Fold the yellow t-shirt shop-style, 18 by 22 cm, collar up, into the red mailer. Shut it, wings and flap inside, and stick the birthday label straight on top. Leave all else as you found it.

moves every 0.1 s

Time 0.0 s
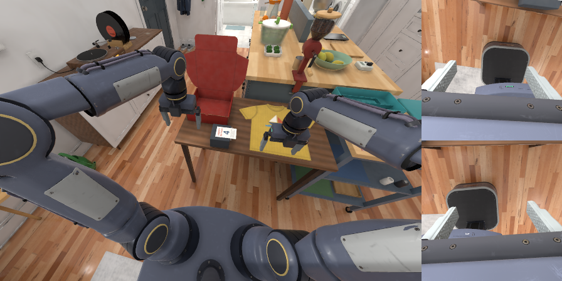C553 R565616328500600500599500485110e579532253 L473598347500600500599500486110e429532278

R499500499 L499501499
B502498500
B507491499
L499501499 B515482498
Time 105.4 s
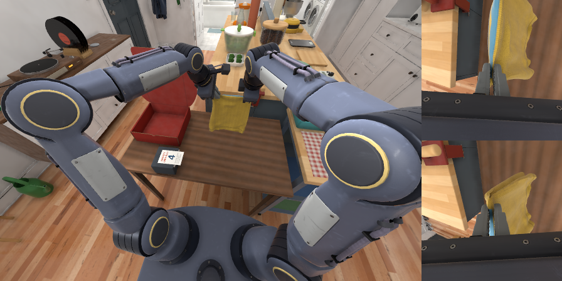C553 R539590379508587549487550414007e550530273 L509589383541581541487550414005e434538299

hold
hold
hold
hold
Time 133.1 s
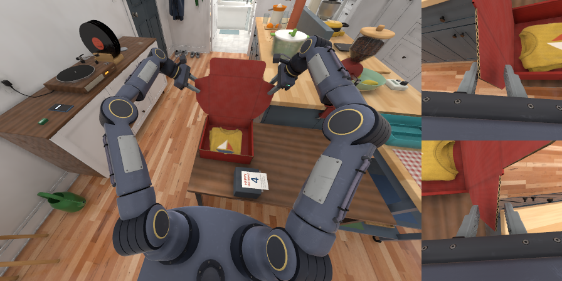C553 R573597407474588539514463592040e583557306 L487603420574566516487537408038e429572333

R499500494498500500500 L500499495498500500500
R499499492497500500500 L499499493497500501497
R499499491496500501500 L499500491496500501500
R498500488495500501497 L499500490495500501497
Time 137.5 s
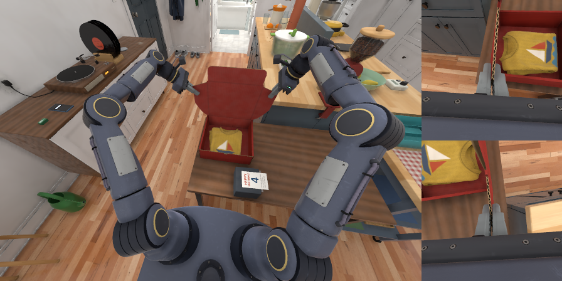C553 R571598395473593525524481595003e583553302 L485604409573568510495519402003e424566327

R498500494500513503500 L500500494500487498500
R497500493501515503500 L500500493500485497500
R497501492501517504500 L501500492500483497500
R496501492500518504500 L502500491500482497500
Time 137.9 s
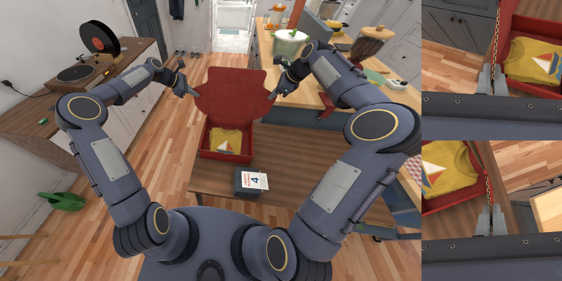C553 R570599393475591532545482588003e584548295 L485604407572565525517518403003e418558318

R495500492500518504500 L502500492499482497500
R495500493500519504500 L503501492499481497500
R494501493500519504500 L503500492500481497500
R494501493500518503500 L504500492500482497500
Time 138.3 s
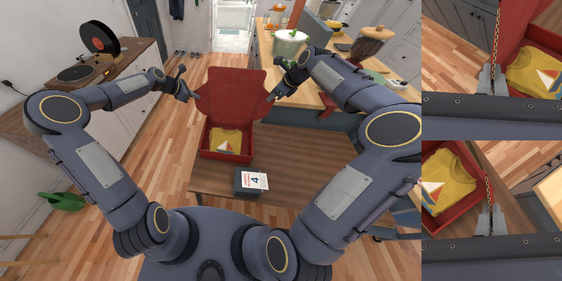C553 R568599390479590539568484572003e583543289 L486605404566561544544516412003e418550308

R494500494500518503500 L504500493499482497500
R493500494500518503500 L505500493499482497500
R493500495500518503500 L506501493500482498500
R493501495500518504500 L506501493500482498500
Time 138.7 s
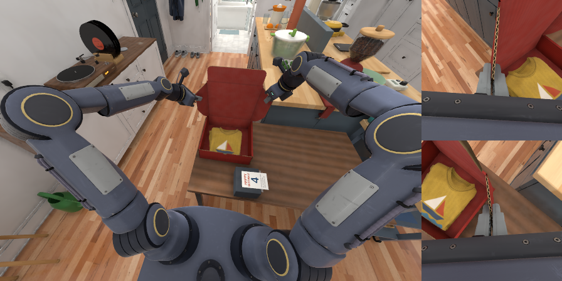C553 R565600388487589544585488551003e579539284 L488605401554559560567512427003e423542301

R492500496500518504500 L506501494499483497500
R492500496500517503500 L506501495499484497500
R493500497500515503500 L506501496499485498500
R493500498500514503500 L507501496499486498500
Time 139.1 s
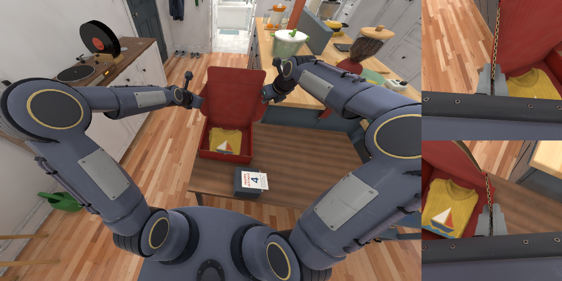C553 R563600387494588547596492527003e575537282 L490606400541557571584508446003e436535295

R493500498500514503500 L506502496499487498500
R493500498500513503500 L506502496499487498500
R492500499500515503500 L507502496499485498500
R492500499500517503500 L508502497499483498500
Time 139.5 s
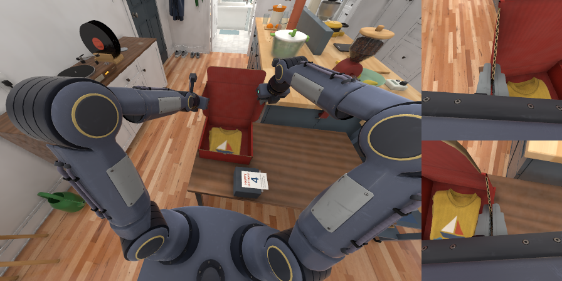C553 R560600387501587549600496505003e571535282 L492606398527556578594504466003e456531289

R491500500500517504500 L509502498499483497500
R491500500500517504500 L509501498499483497500
R491499501500518504500 L509501499499482498500e564515484
R491499501500517503500 L508501500499482498500e560520486
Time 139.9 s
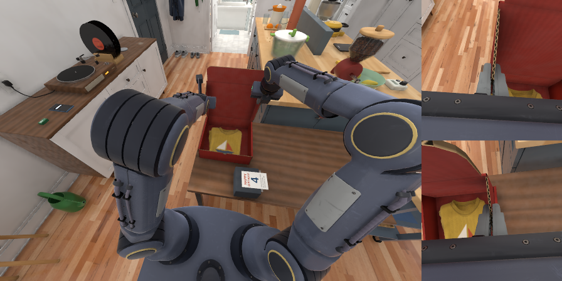C553 R557600387509587548598501479003e565535283 L495606398508556583600498492003e483534281

R492499501500516503500 L508501500499484498500e554523488
R492500501500514503500 L507501500500486498500
R493499502500512503500 L506500500500488498500
R494499502500509502500 L506500500500490499500
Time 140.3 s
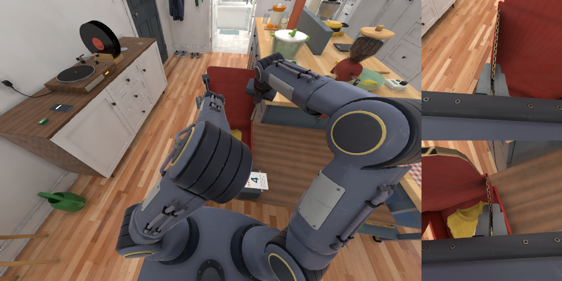C553 R554600388516588546590505458003e559535285 L498605398492557582599494514003e502543277

R495500501500507502500 L505500500500492499500
R496500500500505501500 L504500499500495499500
R497500500500503501500 L503500499500497500500
hold
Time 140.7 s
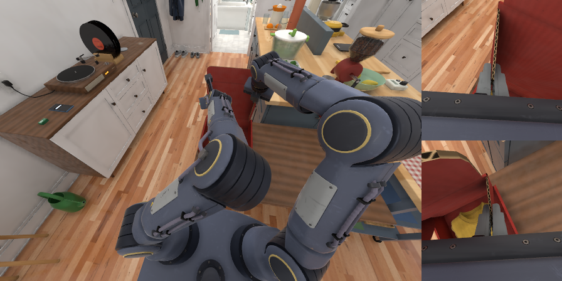C553 R553600388519588544586507450003e557536286 L499605398485557581597492523002e509548276

hold
R499500499500498500521
R499500499500496500540
R500500498500494499540
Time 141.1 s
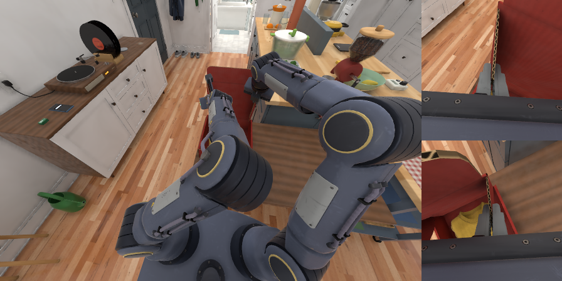C553 R553600388518588545587507452003e558535286 L499605398485557581597493523002e509548276

R501500498499493499540
R501500498499493499540
R501499499500495499540
hold
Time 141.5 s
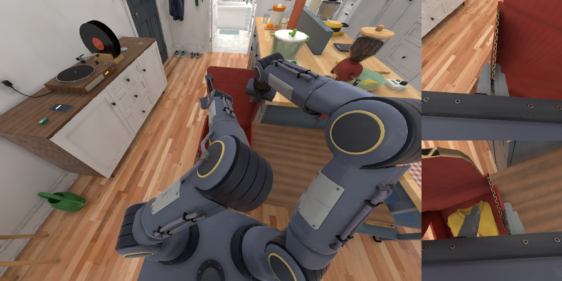C553 R554601388515588546591505460044e560535285 L499605398485557581597493523002e509548275

R500499499500499500500
hold
R499499499
hold
hold
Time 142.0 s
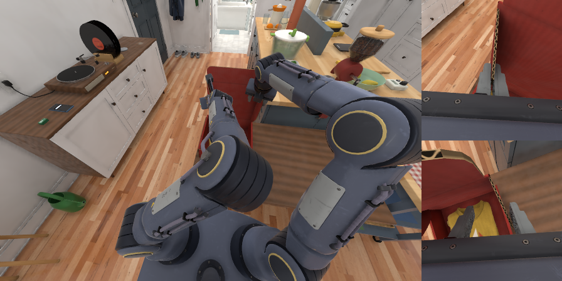C553 R554600388515588546592505461056e560535285 L500605398485557581597493523002e509548275

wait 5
R499499499500500500497
hold
hold
hold
R499499499500500500497
hold
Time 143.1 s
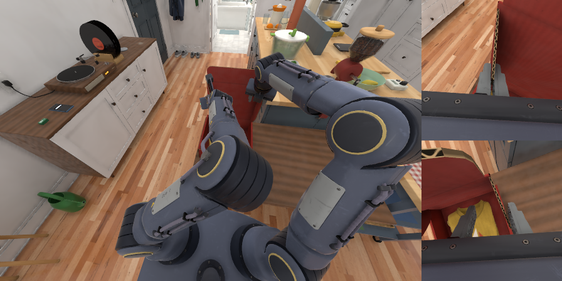C553 R554600388515588546592505461050e560535285 L500605398485557581597493523002e509548275

R499499499500500500497
hold
R499499499501500500497
hold
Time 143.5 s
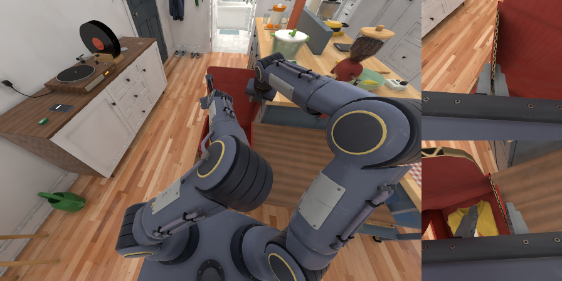C553 R554600388515588546592505461044e560535285 L500605398485557581597493523002e509548275

R499499499500500500497
hold
R499499499500500500497
hold
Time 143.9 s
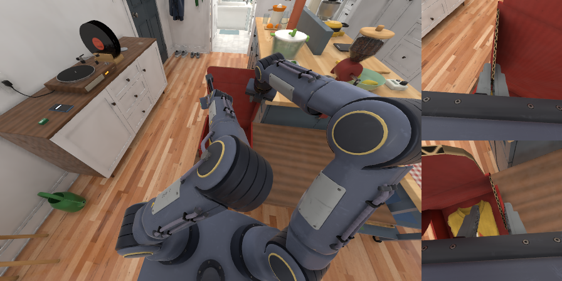C553 R554600388514588546592505461039e560535285 L500605398485557581597493523002e509548276

R499499499500500500497
hold
R499499499500500500497
hold
